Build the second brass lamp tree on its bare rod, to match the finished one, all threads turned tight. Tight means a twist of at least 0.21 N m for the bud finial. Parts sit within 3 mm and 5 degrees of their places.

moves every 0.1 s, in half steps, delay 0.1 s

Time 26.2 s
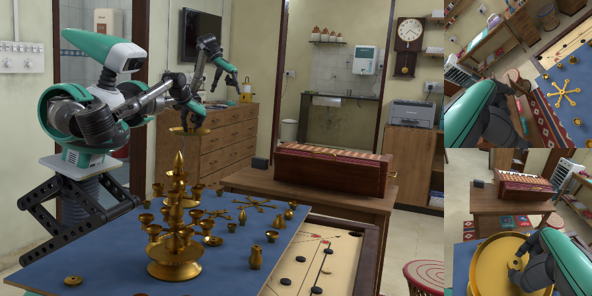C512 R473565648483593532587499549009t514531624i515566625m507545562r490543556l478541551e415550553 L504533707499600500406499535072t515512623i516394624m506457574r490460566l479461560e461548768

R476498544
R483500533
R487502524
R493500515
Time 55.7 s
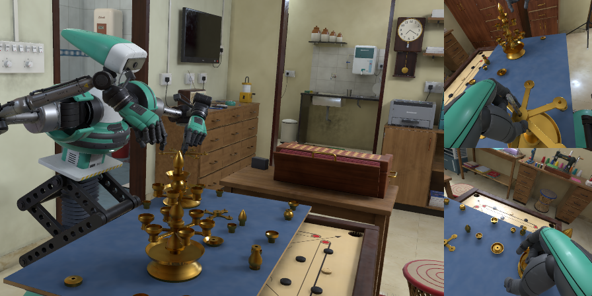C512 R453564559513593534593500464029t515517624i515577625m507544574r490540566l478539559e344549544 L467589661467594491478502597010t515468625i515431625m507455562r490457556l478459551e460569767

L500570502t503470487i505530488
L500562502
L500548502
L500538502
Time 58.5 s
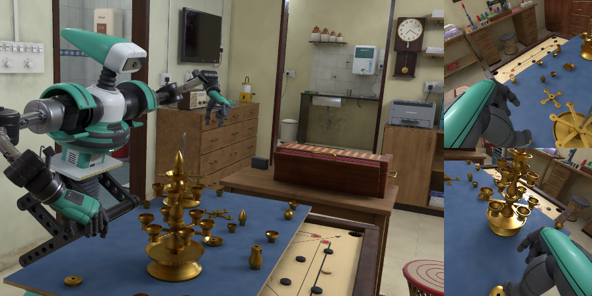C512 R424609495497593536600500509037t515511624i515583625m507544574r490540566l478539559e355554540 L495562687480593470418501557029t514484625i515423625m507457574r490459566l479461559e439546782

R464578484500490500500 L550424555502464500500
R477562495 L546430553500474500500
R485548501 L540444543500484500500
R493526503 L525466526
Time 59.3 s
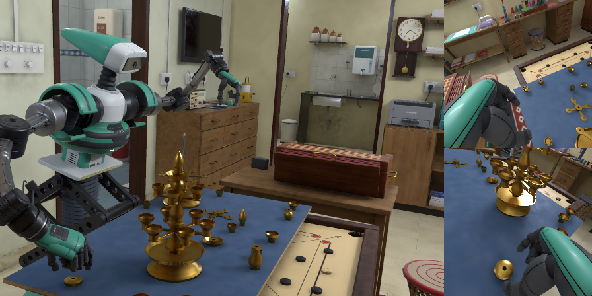C512 R417626492495593536599499515037t515511624i515583625m507544574r490540566l478539559e361560540 L507545700487593466407500536029t514484625i515423625m507457574r490459566l478461559e448552778

hold
hold
L502500498
hold
hold
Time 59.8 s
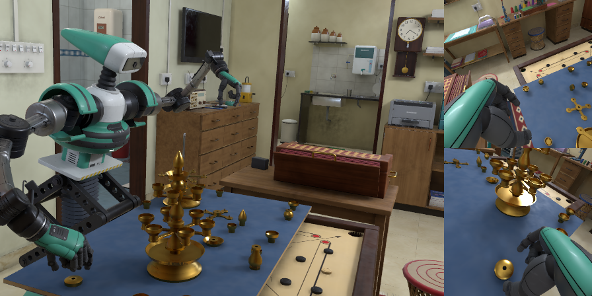C512 R416626492495593536599500515037t515511624i515583625m507544574r490540566l478539559e361560540 L507545700487593467407500536029t514484625i515423625m507457574r490459566l478461559e449552778

hold
R500520510500496500500t500504500i500497500
R498538518500494500500t500505500
R498544518500494500500t500509499i501492499m500500498r500501498l501500499
R499536512498494500500t500504500i500496500m499500500r500501500l501500500
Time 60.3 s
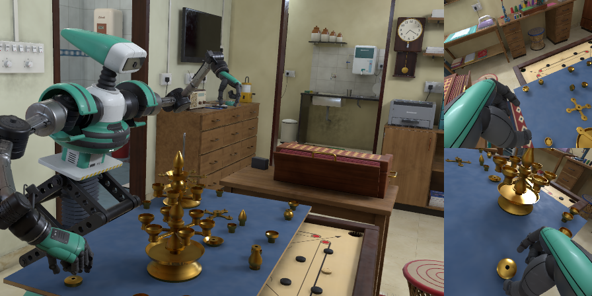C512 R416629494494593536598500517033t515514624i515581625m507544574r490540566l478539559e361560540 L507545700487593467407500536029t514484625i515423625m507457574r490459566l478461559e449552778

R500528508t500503500i500495500
R499522506500498500500t500502500i500496500r500500501
R498512502t500503500i500495500
R500506502t500504500i500496500
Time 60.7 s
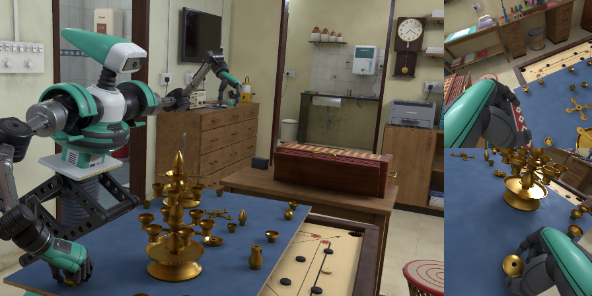C512 R416636496493593535598500520025t515519624i515575625m506544574r490541566l479539559e362562540 L507545700487593467407500536029t514484625i515423625m507457574r490459566l478461559e449552778

Ri500501500
Rt500504500i500501500
R500504500t500505500
Rt500505500
Rt500505500
Rt500506500
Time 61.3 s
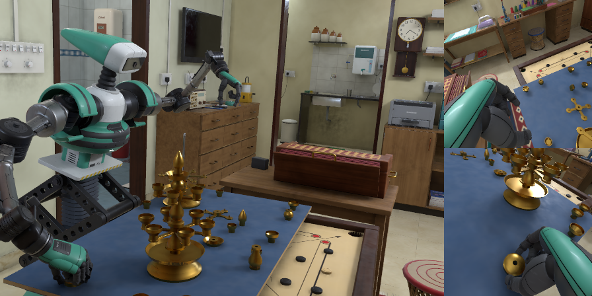C512 R416636496493593535598500520023t515521625i515575625m506544574r490540566l479539559e362563540 L507545700487593467407500536029t514484625i515423625m507457574r490459566l478461559e449552778

hold
Rt500507499
Rt500508499
hold
Rt500503499i500499500
Rt500512497i501490498m501500499r500500499l500500499
Rt501520494i502482496m501500497r500500497l500500497
Rt501525493i502478495
Rm500500497r500500497
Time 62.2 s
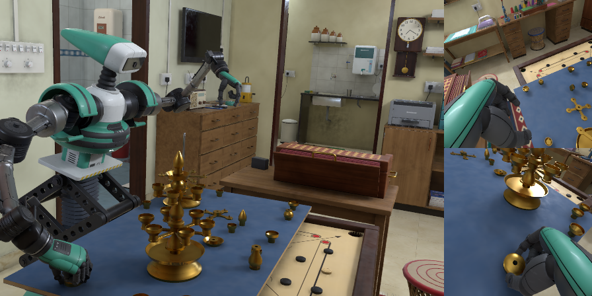C512 R416636496493593535598500520019t516524624i516573625m507544572r490540564l479539557e362563540 L507545700487593467407500536029t514484625i515423625m507457574r490459566l478461559e449552778

Rm500500497r500500497l501501498
Rm500500497l501501498
R502498502m500500497r500500497l501501498
R501486504m500500497l500500498
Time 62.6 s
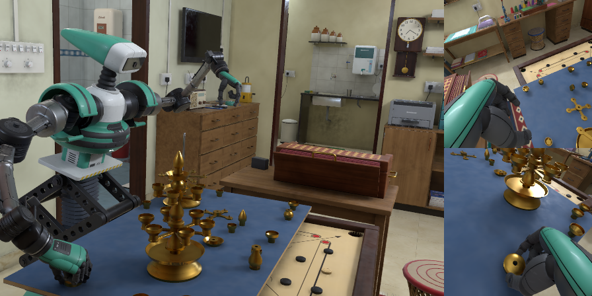C512 R416636496493593535598500520019t515524624i515572625m507544569r490540561l479540555e362563540 L507545700487593467407500536029t514484625i515423625m507457574r490459566l478461559e449552778

R502470509t502524493m500500497r500501497l500500498
R501456515t502521494i503481495m500500497l500500498
R502444529500498500500t501514497i502488498m500500497r500501498l500501498
R503434544t501516496i502485497r500501498
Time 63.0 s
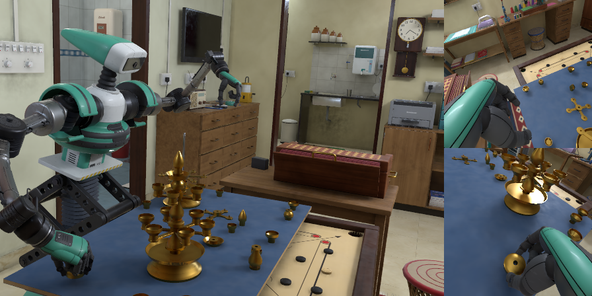C512 R416630498493593535598500520019t515525624i515573625m507544565r490541558l479540552e358559540 L507545700487593467407500536029t514484625i515423625m507457574r490459566l478461559e449552778

R506426559500498500500t502519495i502483496m500501498
R509420571502496500500t502521494i502480495r499501499l500501499
R509418582502496500500t502523493i503478494r499501499
R510420586502494498500
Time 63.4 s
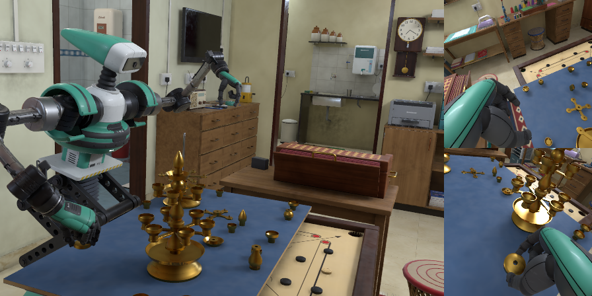C512 R418615511492594534597500523019t515525624i515573625m507545563r490542556l478542551e346551543 L507545700487593467407500536029t514484625i515423625m507457574r490459566l478461559e449552778

R510422588e450474526
R510424590502494500500r500501500
R510426590502494500500
R511428592502494500500
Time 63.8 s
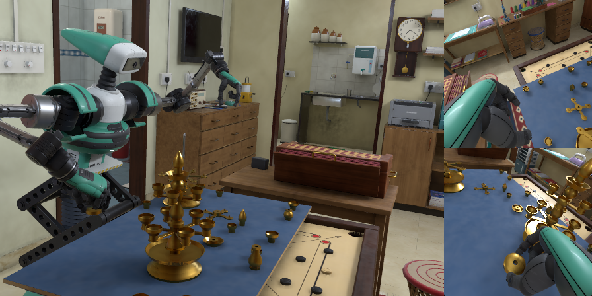C512 R420600528491594534596500526019t515525624i515573625m507545563r490543556l478542551e335545548 L507545700487593467407500536029t514484625i515423625m507457574r490459566l478461559e449553778

R513430593502494500500
R513432595502494500500
R517434596502494500500
R519436596502494498500
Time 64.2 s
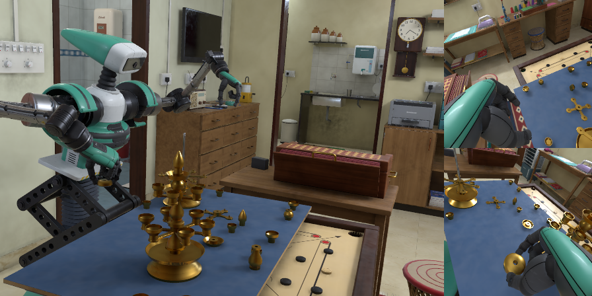C512 R422586547489594534595500530019t515525624i515573625m507545563r490543556l478542551e329541553 L507545700487593467407500536029t514484625i515423625m507457574r490459566l478461559e449553778

R522440597502494498500
R524444597500494500500
R530450598500492500500
R534452599502492500500
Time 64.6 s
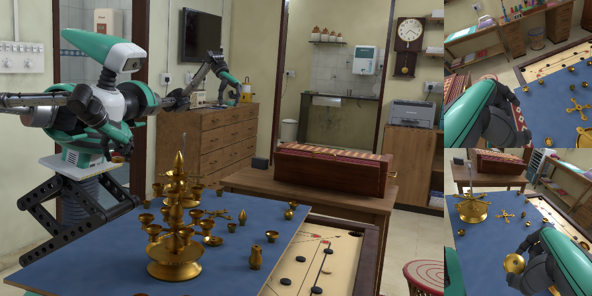C512 R427575567488594533594500534019t515525624i515573625m507545563r490543556l478542551e329540553 L507545700487593467407500536029t514484625i515423625m507457574r490459566l478461559e449553778

R538458600502494500500
R540462600502494500500
R544468601502494500500
R548472600500494498500
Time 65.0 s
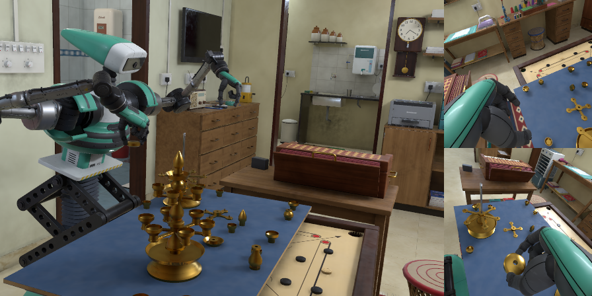C512 R435567588486593533592500539019t515525624i515573625m507545563r490543556l478542551e339544546 L507545700487593467407500536029t514484625i515423625m507457574r490459566l478461559e449553778

R553478599500494498500e629550462
R557482598500494498500e644540477
R561488599500494500500
R563494597
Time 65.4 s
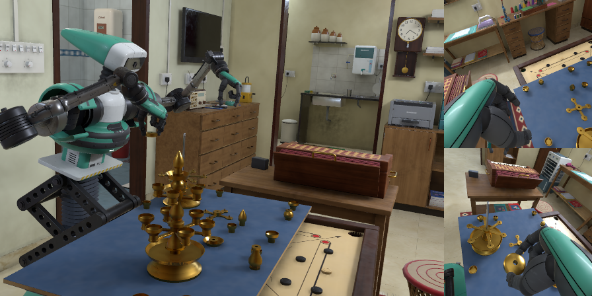C512 R446562607485594532590500543019t515525624i515573625m507545563r490543556l478542551e365553539 L507545700487593467407500536029t514484625i515423625m507457574r490459566l478461559e449552778

R563500597502496500500
R564500595500496498500
R563502597500496498500e618496539
R561502597500496498500e609490547
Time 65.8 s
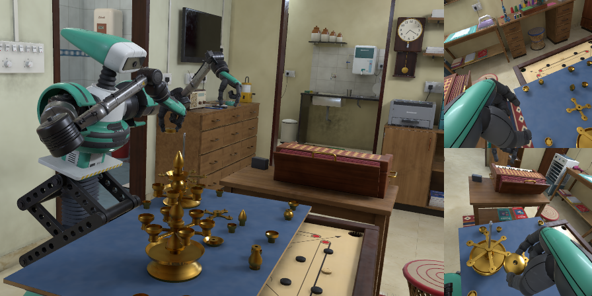C512 R459562627483593531589500546019t515525624i515573625m507545563r490543556l478542551e394557543 L507545700487593467407500536029t514484625i515423625m507457574r490459566l478461559e449552778

R556506594500496498500e596492551
R547506586t503522494e579492551
R534510571e558496543
R519510553e538498531
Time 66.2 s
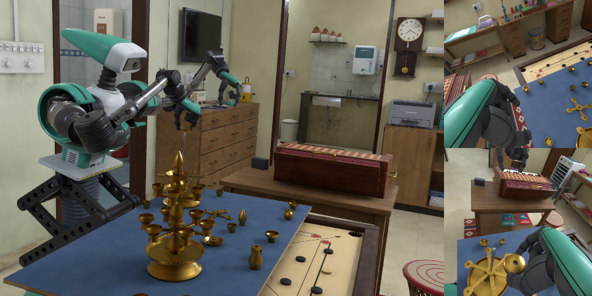C512 R470563646483594531588500548019t515525624i515573625m507545563r490543556l478542551e415555553 L507545700487593467407500536029t514484625i515423625m507457574r490459566l478461559e449553778

R509510535e523500519
R503506515502500500500e509500508
hold
hold
